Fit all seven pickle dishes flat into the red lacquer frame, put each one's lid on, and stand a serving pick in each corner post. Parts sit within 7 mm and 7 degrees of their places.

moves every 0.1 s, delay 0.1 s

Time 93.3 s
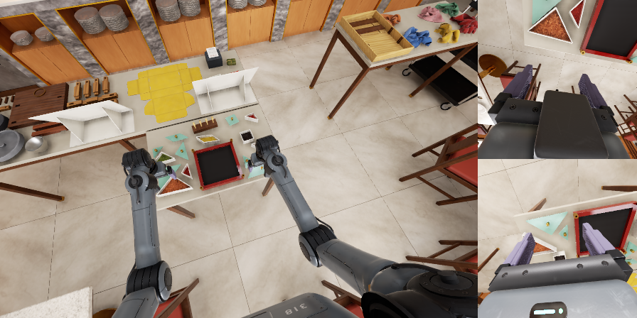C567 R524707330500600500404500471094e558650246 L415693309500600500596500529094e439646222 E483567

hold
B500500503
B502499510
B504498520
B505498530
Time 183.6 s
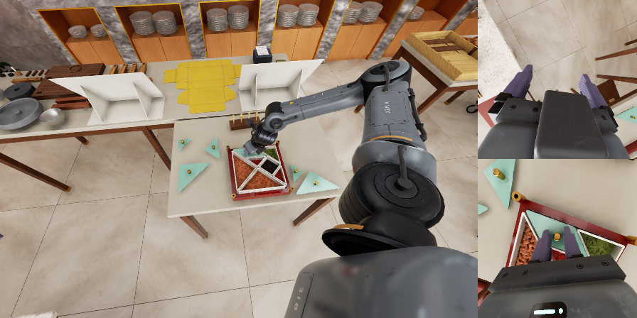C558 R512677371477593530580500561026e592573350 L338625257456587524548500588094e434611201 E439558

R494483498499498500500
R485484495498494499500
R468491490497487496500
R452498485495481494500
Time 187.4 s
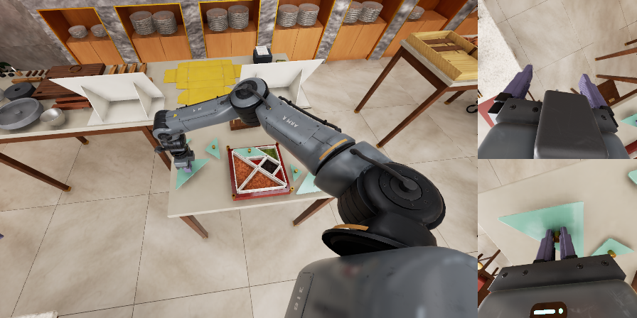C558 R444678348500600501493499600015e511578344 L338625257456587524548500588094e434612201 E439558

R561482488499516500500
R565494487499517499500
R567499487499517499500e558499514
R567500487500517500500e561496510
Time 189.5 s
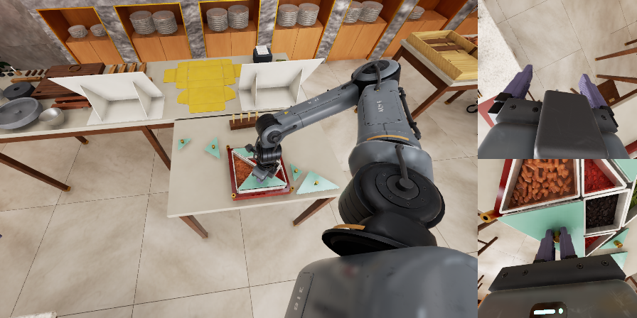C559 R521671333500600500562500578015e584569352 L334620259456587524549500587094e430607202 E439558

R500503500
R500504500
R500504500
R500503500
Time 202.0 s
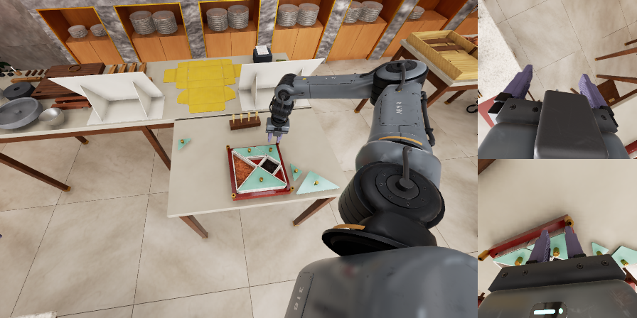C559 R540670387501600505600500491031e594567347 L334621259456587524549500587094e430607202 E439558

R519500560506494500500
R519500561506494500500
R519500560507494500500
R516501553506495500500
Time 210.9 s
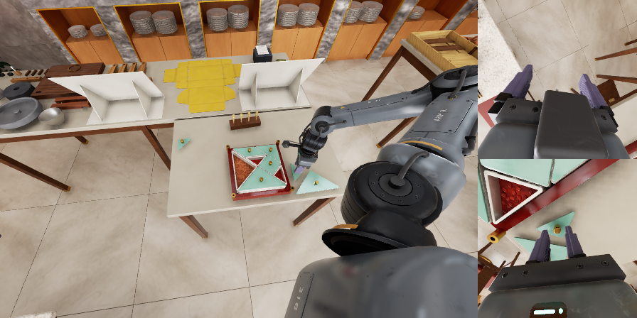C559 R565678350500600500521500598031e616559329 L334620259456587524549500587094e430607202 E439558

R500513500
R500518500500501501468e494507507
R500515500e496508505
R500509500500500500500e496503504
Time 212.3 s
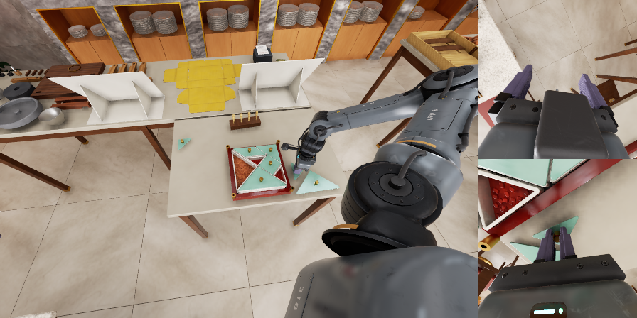C559 R565682350500600500522500598014e614561331 L334620259456587524549500587094e430607202 E439558

R487456503500512500500e510497488
R474458506500523500500e499502501
R461471509500535499500e484508519
R451484511500544499500e471511532
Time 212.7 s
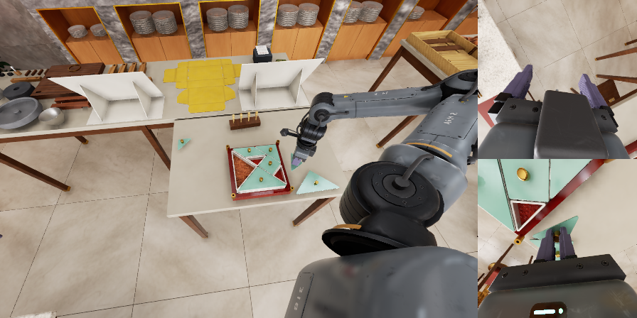C559 R557664351499600500546500589014e618559327 L334621259457587524549500587094e430607202 E439558

R446494511500548500500e461513536
R446498511500549500500e457512535
R447500511500549500500e454511532
R449501511501547500500
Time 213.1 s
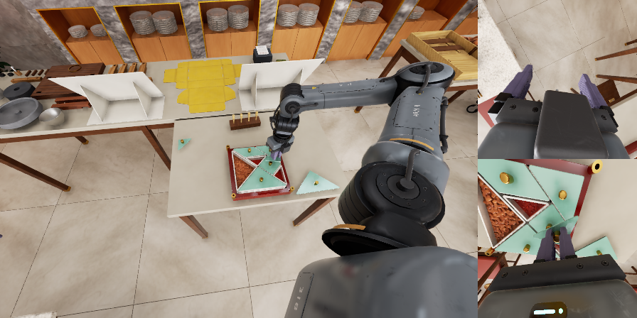C559 R534661356500600500593500537014e603565342 L334621259456587524549500587094e430607202 E439558

R460505509500537500500
R472509506500526500500
R486514503500514500500
R496517500500505500500
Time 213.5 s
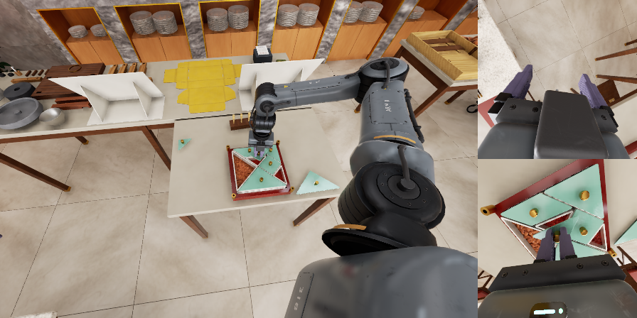C559 R518664360500600500599500488014e586568351 L334621259456587524549500587094e430607202 E439558

R500514500
R501508500
R500504500
hold
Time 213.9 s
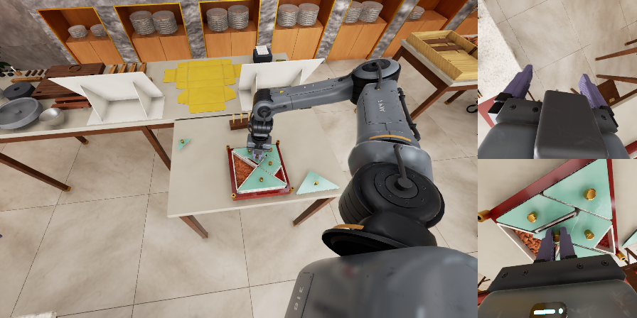C559 R518670360500600500599500486014e583569352 L334621259456587524549500587094e430607202 E439558

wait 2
R500501500
R500502500
R500504500
R500505500
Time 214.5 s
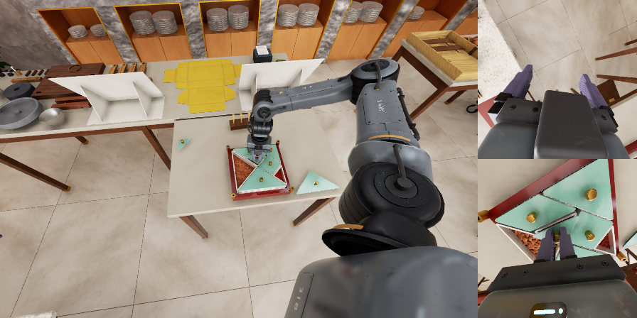C559 R518670360500600500599499486014e583569352 L334621259456587524549500587094e430607202 E439558

R500505500
R500505500
R500505500
R500505500
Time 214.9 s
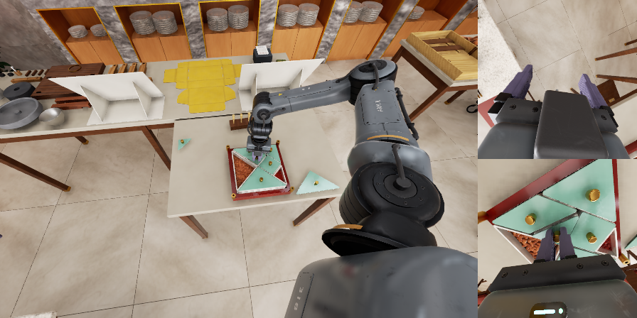C559 R518673360500600500599499486014e582569352 L334621259456587524549500587094e430607202 E439558

R500504500
R500503500
hold
hold
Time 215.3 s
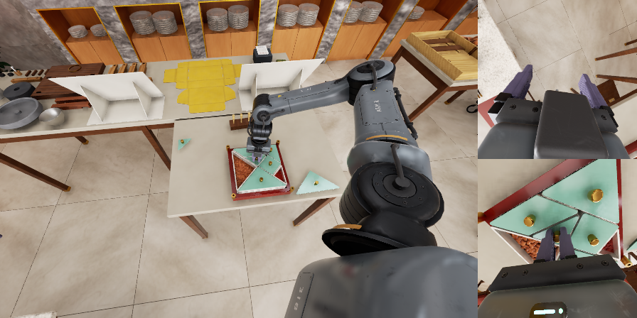C559 R518674360500600500599500486014e581570352 L334621259456587524549500587094e430607202 E439558

R500500500500500500500
hold
hold
hold
R500500500500500500513
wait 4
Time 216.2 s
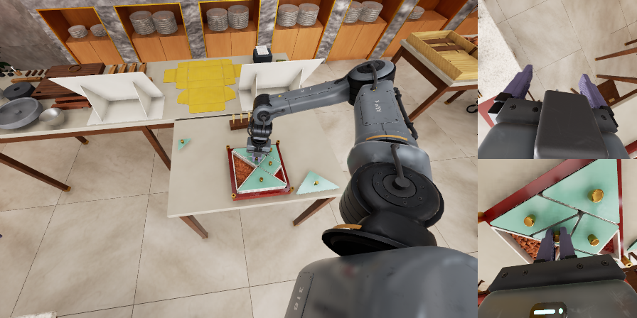C559 R518674360500600500599500486015e582570352 L334621259456587524549500587094e430607202 E439558

hold
R500498500
R500492500
R499483500500500499505
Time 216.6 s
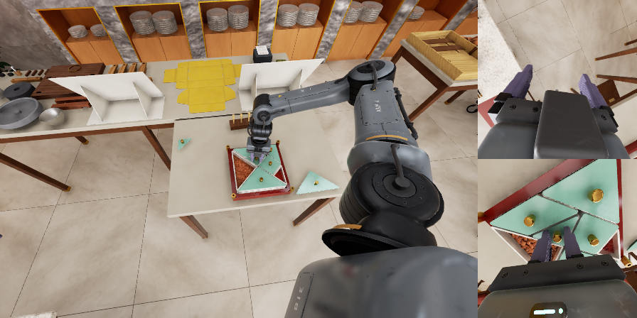C559 R518674360500600500599500486027e582570352 L334621259456587524549500587094e430607202 E439558

R495472502501499499500
R485471506503495500500
R467482514506489500500
R450494519509484499500
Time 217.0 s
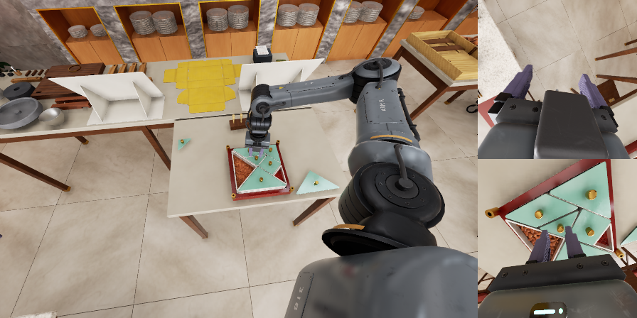C559 R515664361500600502599500489032e582568352 L334621259457587524549500587094e430607202 E439558

R439498522511481500500
R436499524512479502500e449504507
R437500524512479502500e451502504
R436500524512479503500e454502501
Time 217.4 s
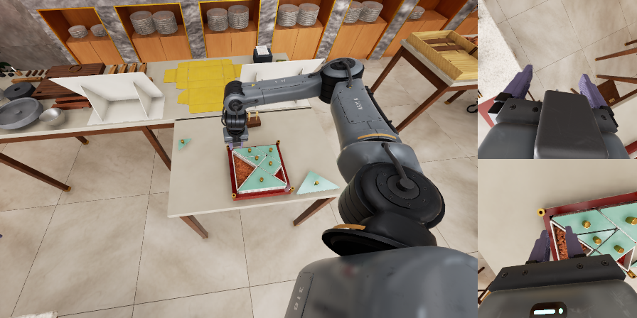C559 R490662370497598517599500517032e561571357 L334621259456587524549500587094e430607202 E439558

R435499524511479505500e459504498
R435499524511479506500e462503496
R435500524511479506500
R434499523510479507500
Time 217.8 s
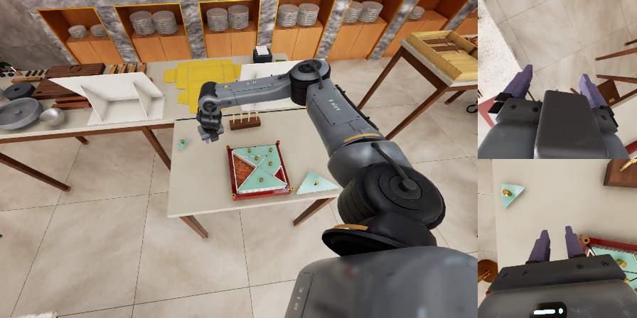C559 R462662381484594530588500547032e542572357 L334621259456587524549500587094e430607202 E439558

R434500523509479508500
R438504522509480508500
R448514517507483508500
R463523512505488506500
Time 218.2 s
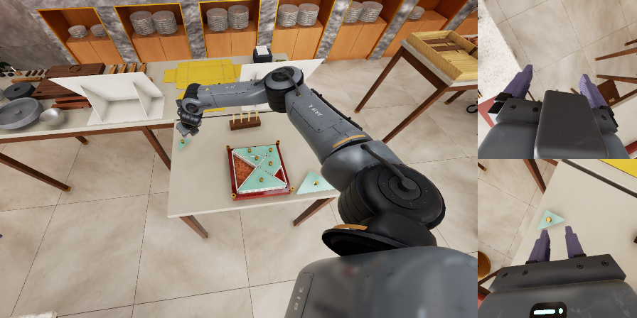C559 R433662391465587535570500572032e526575352 L334621259456587524549500587094e430607202 E439558

R482530507503494504500
R494529503
R501521501
R501511501
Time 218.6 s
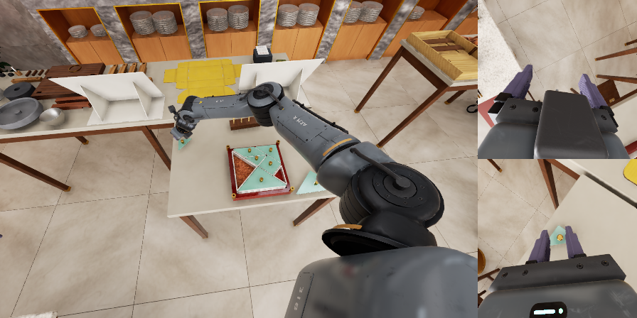C559 R423673394456583534561500579032e517583347 L334621259456587524549500587094e430607202 E439558

R501505501
hold
hold
hold
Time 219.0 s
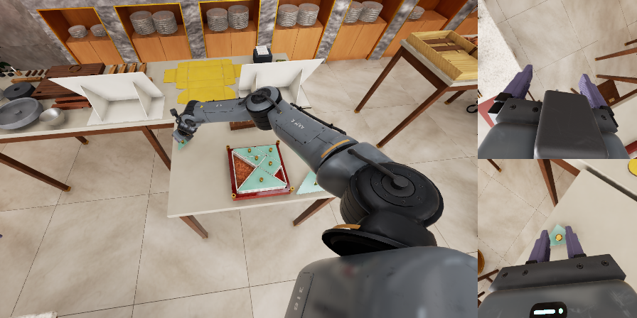C559 R423676394455583534561500579032e517585347 L334621259456587524549500587094e430607202 E439558

R500503500500499500500
R500507500
R501514499
R501519499500500500468
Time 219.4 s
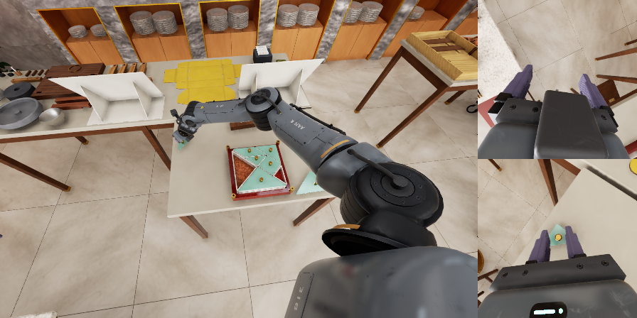C559 R423678394455583534560500580032e516586346 L334621259456587524549500587094e430607202 E439558

R500516500
R499509500
hold
R500501500
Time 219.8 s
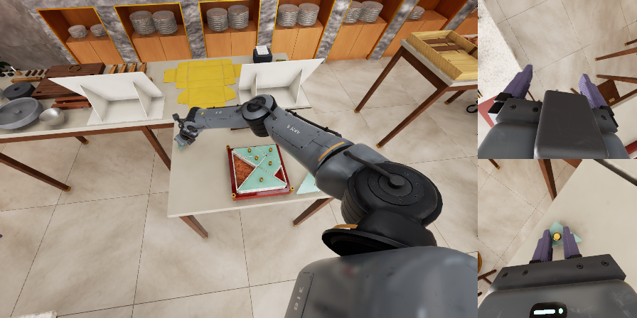C559 R423684394455583534560500580016e514590344 L334621259456587524549500587094e430607202 E439558

hold
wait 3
R500495500
R500486500
R501470500
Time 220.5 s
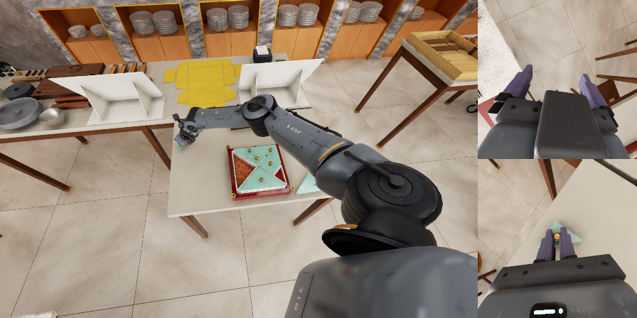C559 R423683394455583534560500580014e515589344 L334621259457587524549500587094e430607202 E439558

R505457499e516471517
R516453494500497500500
R531458487500494499500
R547473480499491499500
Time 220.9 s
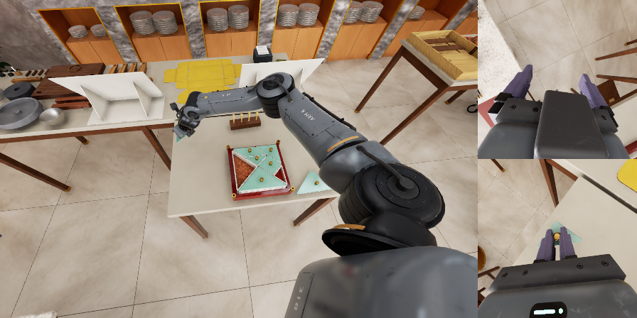C559 R428665392454583533558500581014e524578351 L334620259456587525549500587094e430607202 E439558

R556488475499489500500
R559497473500489500500
R559499472500489500500
R559500473499489500500
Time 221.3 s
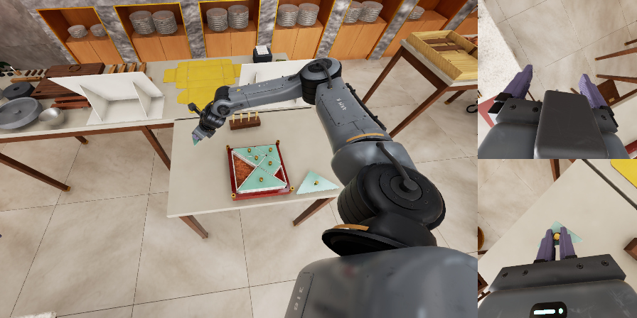C559 R452659381450583526545499589014e551571357 L334620259457587525549500587094e430607202 E439558

R559501474499488500500
R559501473500488500500
R559501473500489500500
R560501473499489500500
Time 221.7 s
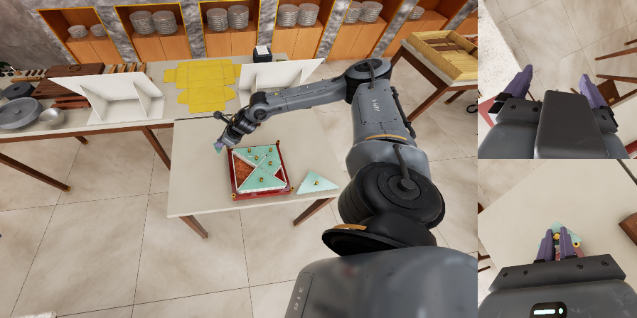C559 R478659369447583517529499596014e579569353 L334620259457587525549500587094e430607202 E439558

R559501474499489500500
R559501474500489500500e553491467 Le500499500
R559500473500489500500e550491462
R558500473499489500500e545487460
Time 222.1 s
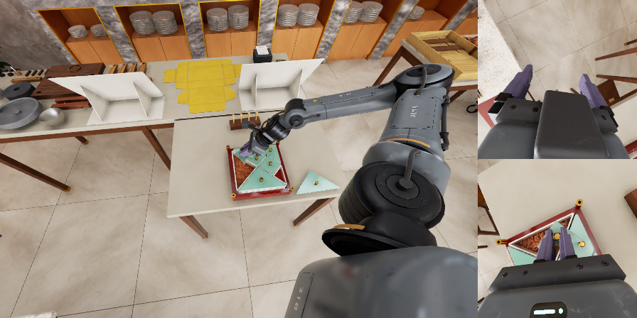C559 R504659358444583508513499599014e604565341 L334620259457587525549500587094e430607202 E439558

R559501474499489500500e540484458
R559501474500489500500e534482457
R557501475500489500500e528479459
R547503479500491500500e517483469
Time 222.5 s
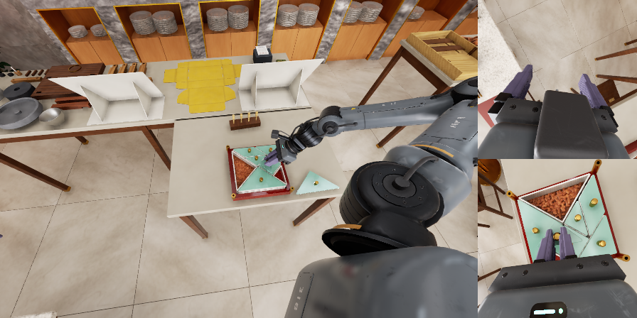C559 R530660346444583499497499600014e622559322 L334621259457587525549500587094e430607202 E439558

R535507485500493500500e510489480
R519514492e501499496
R507519497e497506506
R500515500500500499500e496506509
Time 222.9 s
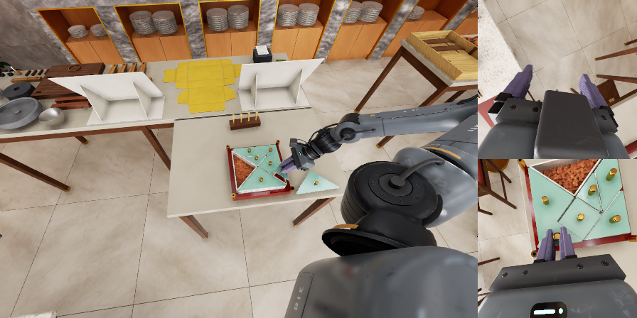C559 R542664340444583494488500599014e627554313 L334621259457587525549500587094e430607202 E439558

R500509500e496506506
R500504500500500500500
hold
hold
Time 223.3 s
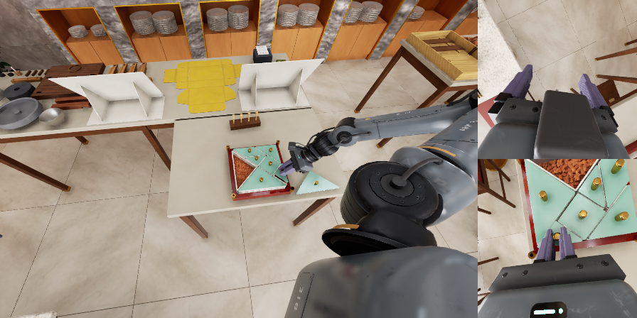C559 R543668340445583494488500599014e626556315 L334621259456587524549500587094e430607202 E439558

hold
R500501501
R500503500500499500500
R499504500
R499504500
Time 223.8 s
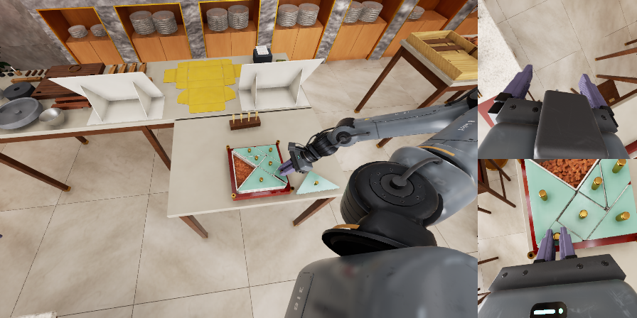C559 R542669340444583493487500599014e626556316 L334621259456587524549500587094e430607202 E439558

R500504500
R501504500
R500505500
R500505500
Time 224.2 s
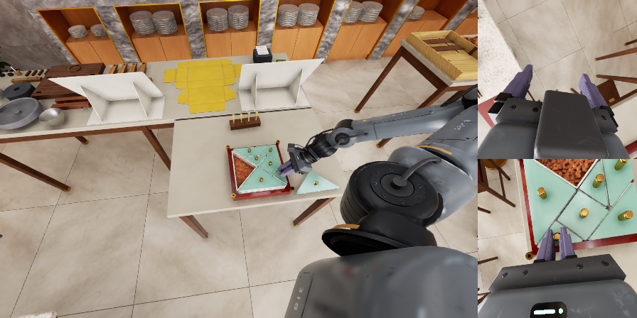C559 R542671340445583493487500599014e625557317 L334621259456587524549500587094e430607202 E439558

R500504500
R500504500
R500504500
R500500500
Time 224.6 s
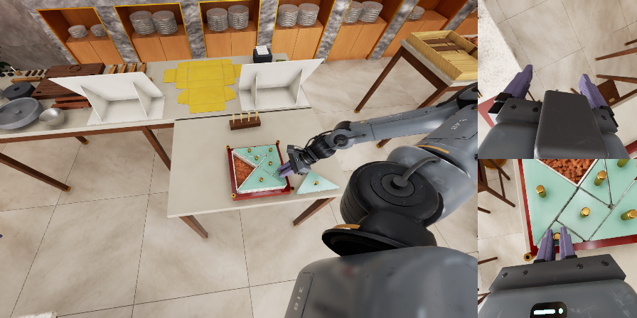C559 R542672340444583493487500599014e624558318 L334621259456587524549500587094e430607202 E439558

hold
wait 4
R500500500500500500513
hold
hold
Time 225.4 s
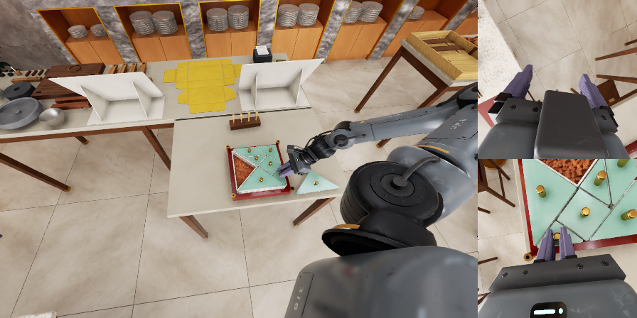C559 R542672340444583493487500599014e624558318 L334621259456587524549500587094e430607202 E439558

hold
R500500500500500500505
R505496500500502498500
R511490499500506495500
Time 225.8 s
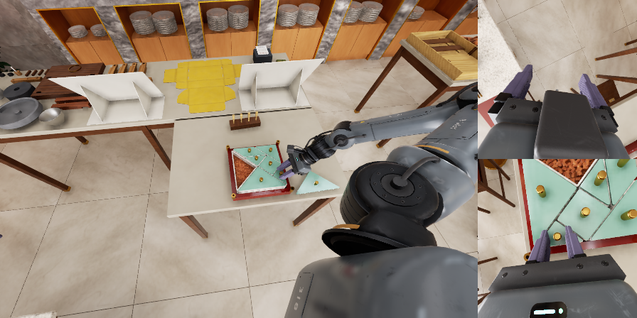C559 R542672340445583493488500599032e624558318 L334621259456587524549500587094e430607202 E439558

R528490498500514489500
R548495496499524481500e512479473
R563500493497532475500e508477477
R569501490494535473500e501479488
